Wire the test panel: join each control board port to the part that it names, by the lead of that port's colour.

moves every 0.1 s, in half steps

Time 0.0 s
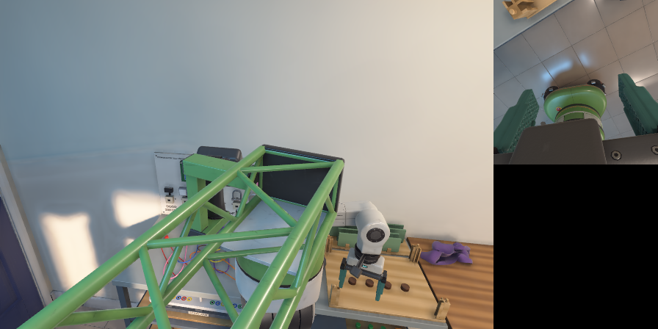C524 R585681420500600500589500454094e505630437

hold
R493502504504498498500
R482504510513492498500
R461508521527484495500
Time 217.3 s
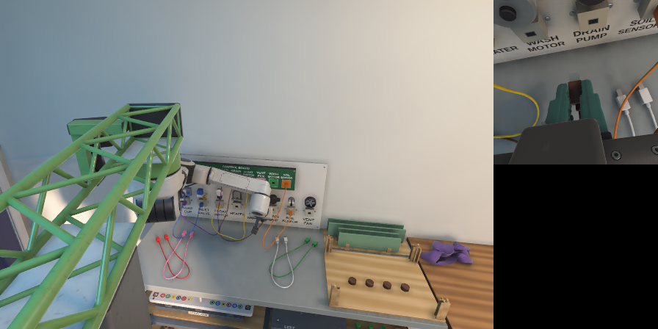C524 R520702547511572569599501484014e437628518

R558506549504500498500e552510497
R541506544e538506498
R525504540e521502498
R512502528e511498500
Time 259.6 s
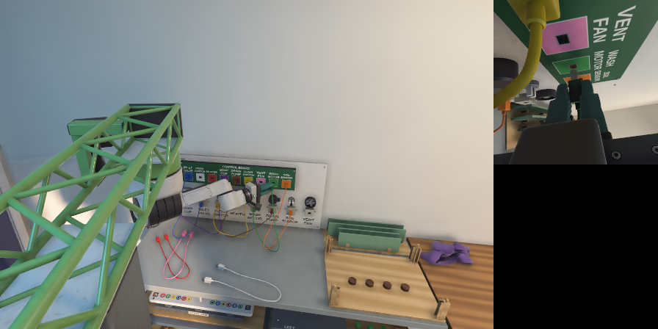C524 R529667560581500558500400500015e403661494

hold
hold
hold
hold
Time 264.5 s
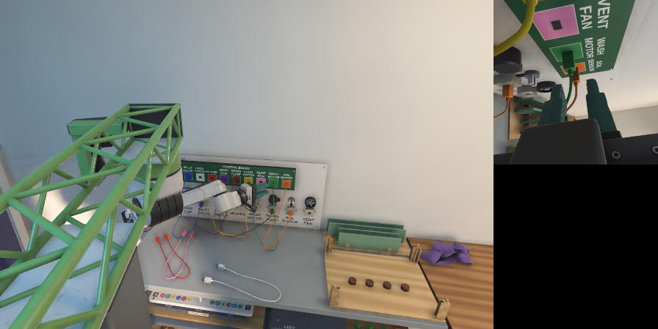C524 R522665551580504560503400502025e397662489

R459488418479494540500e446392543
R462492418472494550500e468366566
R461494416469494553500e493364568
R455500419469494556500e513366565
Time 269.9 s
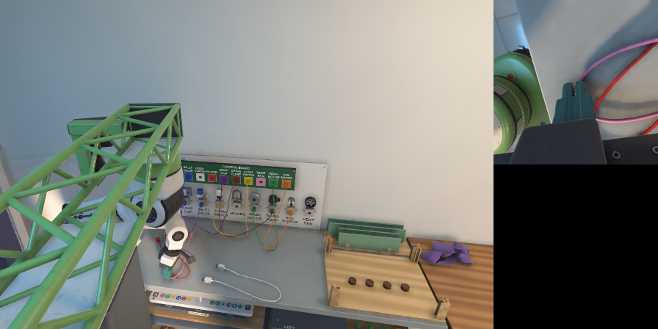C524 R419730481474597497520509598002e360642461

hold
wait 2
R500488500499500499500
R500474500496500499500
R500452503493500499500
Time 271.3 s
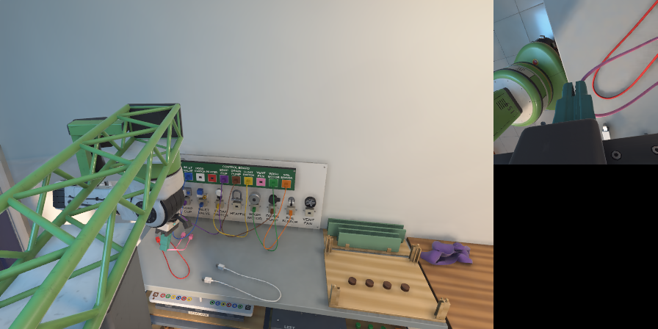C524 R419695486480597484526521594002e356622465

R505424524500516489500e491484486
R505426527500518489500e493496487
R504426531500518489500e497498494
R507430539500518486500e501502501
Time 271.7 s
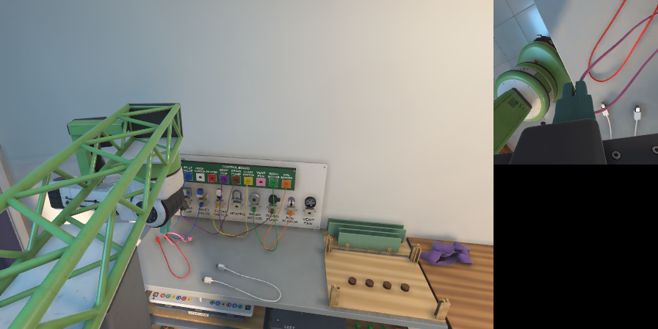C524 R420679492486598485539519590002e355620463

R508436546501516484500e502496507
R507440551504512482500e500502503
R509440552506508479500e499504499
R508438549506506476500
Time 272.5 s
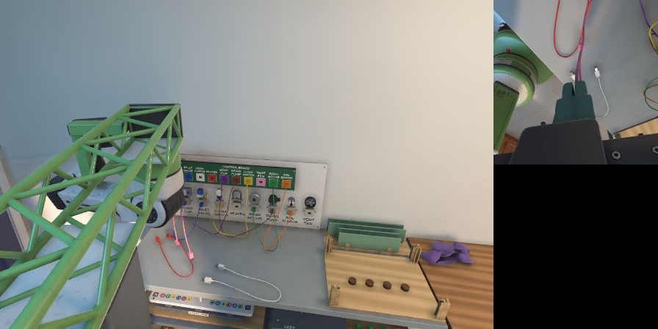C524 R423653510515599492554499584002e354619463

R507434513506506479500e497490494
R505452510504504484500e496492493
R502470504503502491500
R503488503501502496500
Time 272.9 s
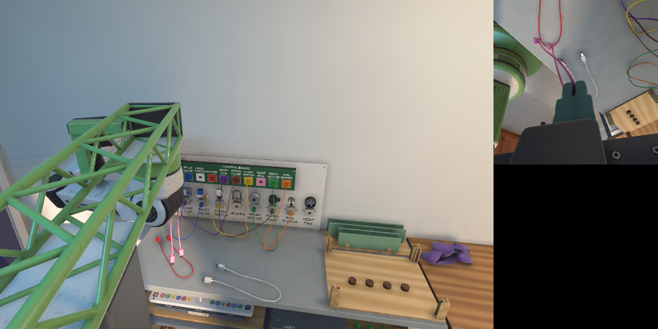C524 R424640512528596495556488582002e354617462

hold
hold
hold
hold
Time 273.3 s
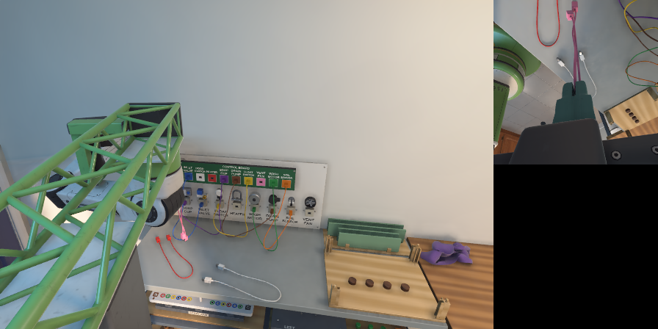C524 R425640512528596495557487581002e354617462

hold
hold
hold
hold
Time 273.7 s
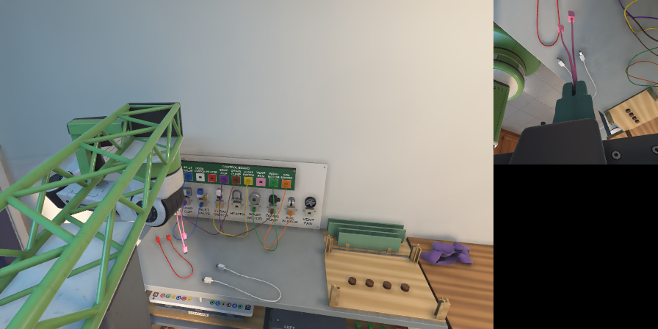C524 R425640512528596495557487581002e354617462

hold
hold
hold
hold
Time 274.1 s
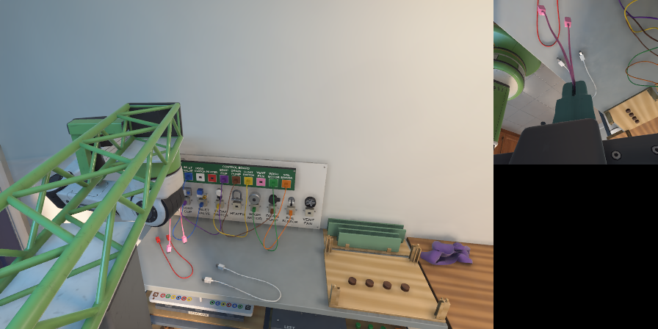C524 R425640512528596495557487581002e354617462

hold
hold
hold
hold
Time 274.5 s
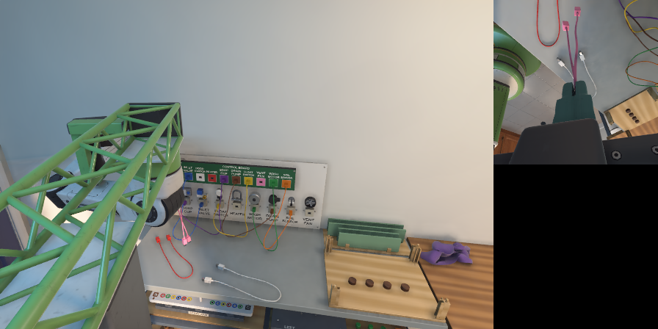C524 R425640512528596495557487581002e354617462

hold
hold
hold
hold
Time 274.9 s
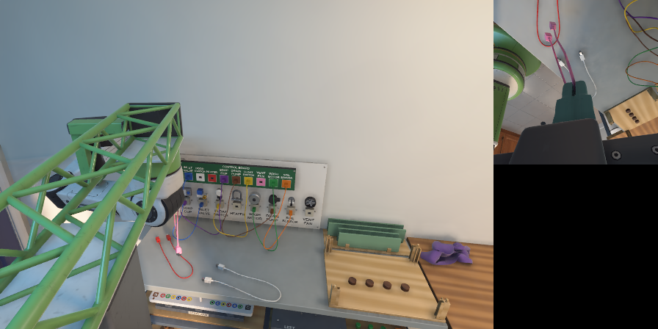C524 R425640512528596495557487581002e354617462

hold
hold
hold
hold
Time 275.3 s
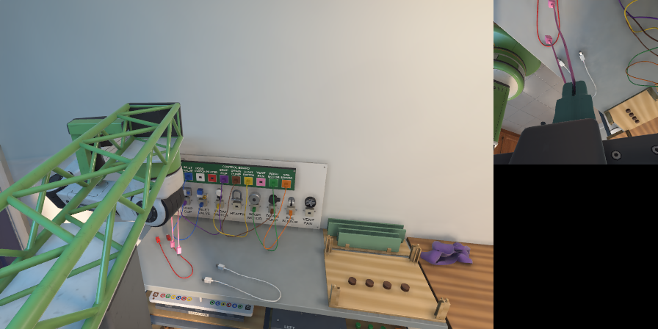C524 R425640512528596495557487581002e354617462

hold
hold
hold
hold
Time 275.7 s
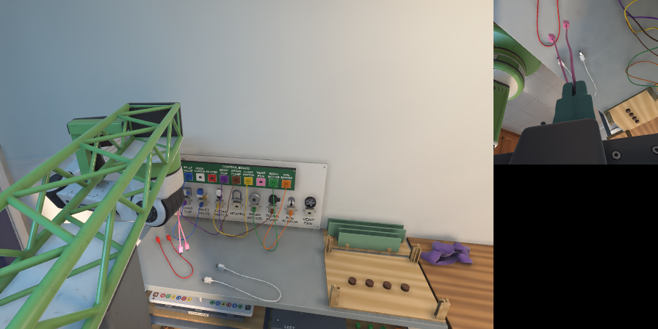C524 R425640512528596495557487581002e354617462

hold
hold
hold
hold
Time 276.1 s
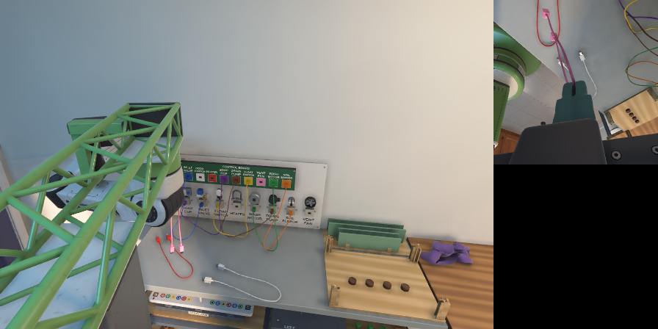C524 R425640512528596495557487581002e354617462

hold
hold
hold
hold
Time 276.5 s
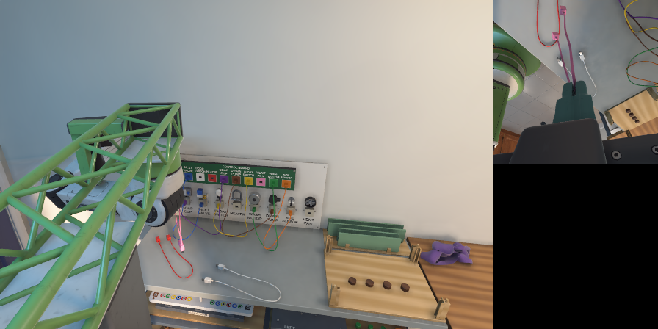C524 R425640512528596495557487581002e354617462

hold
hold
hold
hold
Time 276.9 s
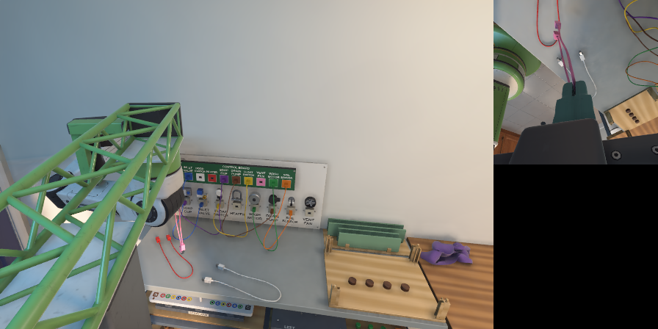C524 R425640512528596495557487581002e354617462

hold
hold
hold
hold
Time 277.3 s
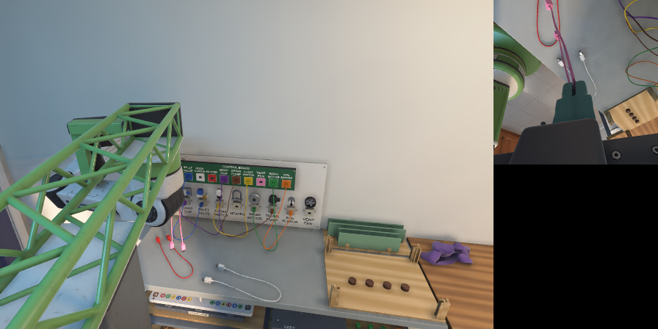C524 R425640512528596495557487581002e354617462

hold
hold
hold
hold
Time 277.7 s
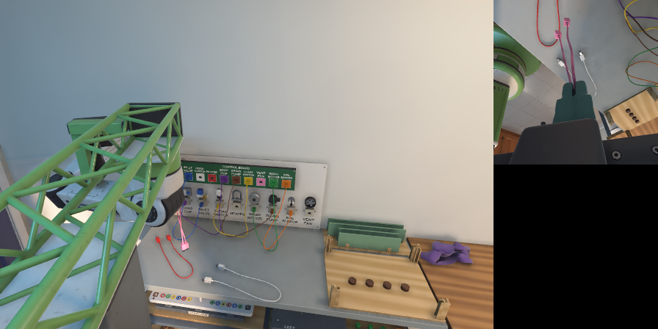C524 R425640512528596495557487581002e354617462

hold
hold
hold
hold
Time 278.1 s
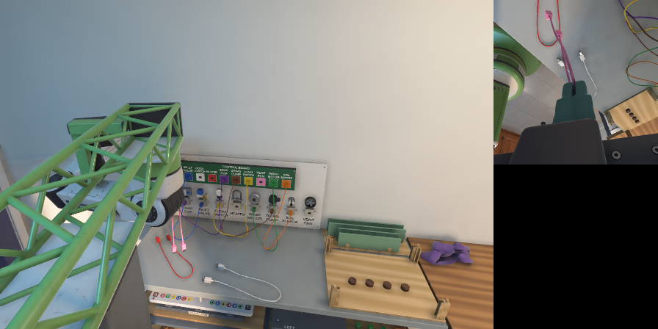C524 R425640512528596495557487581002e354617462

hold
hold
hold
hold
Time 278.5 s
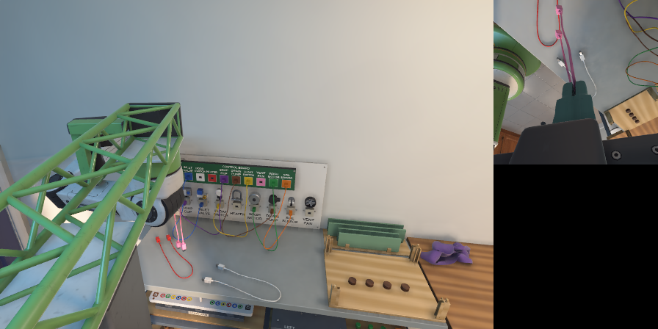C524 R425640512528596495557487581002e354617462

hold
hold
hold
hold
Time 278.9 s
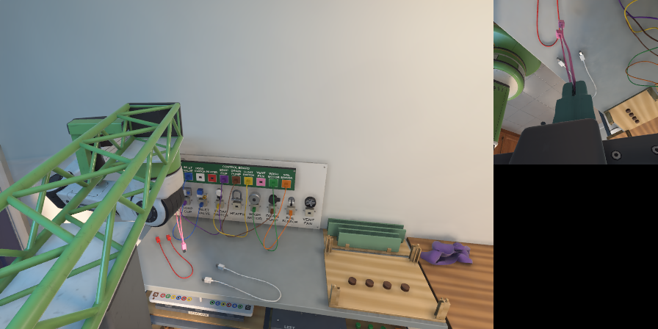C524 R425640512528596495557487581002e354617462

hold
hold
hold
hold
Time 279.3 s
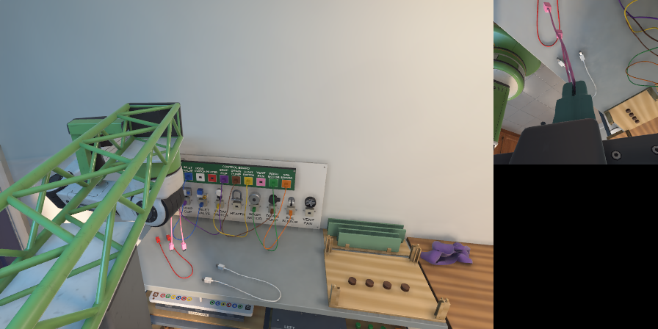C524 R425640512528596495557487581002e354617462

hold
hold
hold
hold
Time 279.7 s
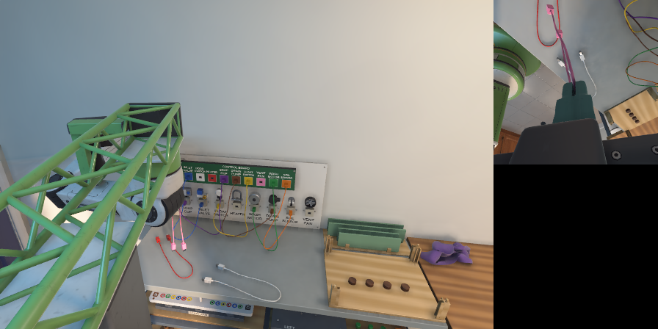C524 R425640512528596495557487581002e354617462

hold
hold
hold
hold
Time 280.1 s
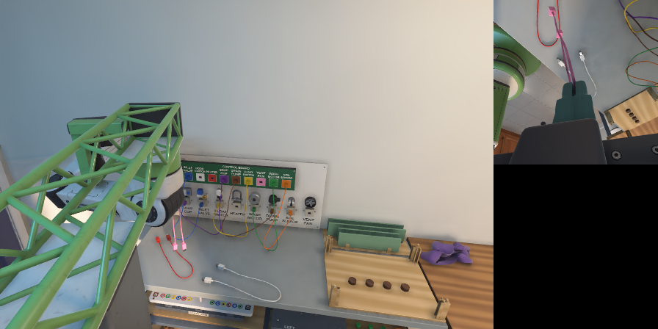C524 R425640512528596495557487581002e354617462

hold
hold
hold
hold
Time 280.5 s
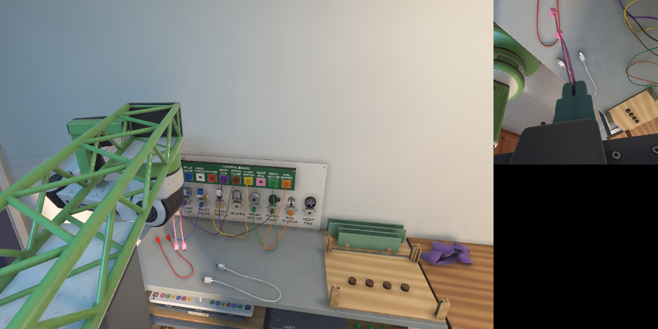C524 R425640512528596495557487581002e354617462

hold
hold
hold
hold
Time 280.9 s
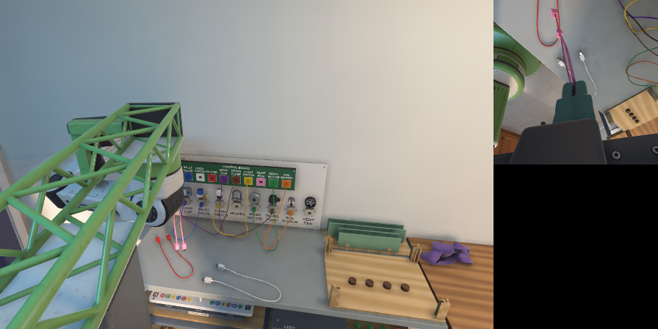C524 R425640512528596495557487581002e354617462

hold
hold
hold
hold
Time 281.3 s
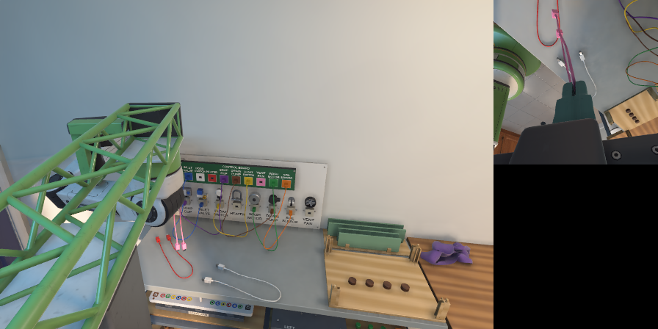C524 R425640512528596495557487581002e354617462

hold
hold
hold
R508498497500502500500
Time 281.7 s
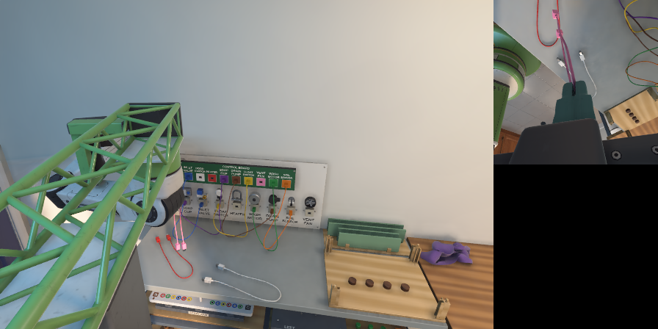C524 R425640512528596495557487581002e354617462

R520498491500506500500
R541498483501512501500e512512528
R559500479503518500500
R576500472503522500500
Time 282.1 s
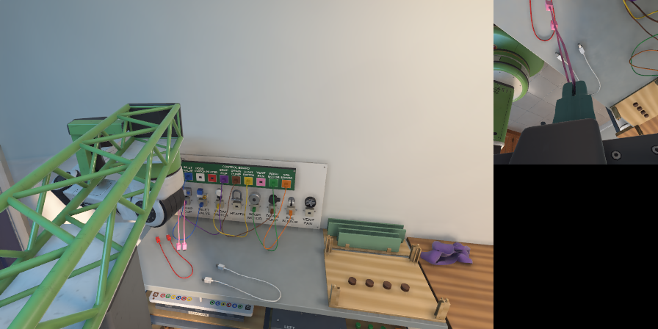C524 R434640509527596494565486575002e357619468

R585498468503526500500
R597498465503528500500
R605500462503530500500
R609500463504532501500
